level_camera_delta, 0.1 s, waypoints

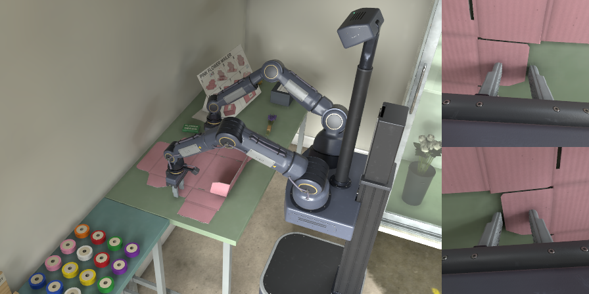R -24 1393 1819, -3 100 -6, -39 -7 -92, 40. L -168 1392 1486, 3 100 6, -40 7 -91, 40. Base. Camera 1408, 1 61 79, 100 -1 0

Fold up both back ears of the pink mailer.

R497496493501500500500 L506503508501501500499 B500500500
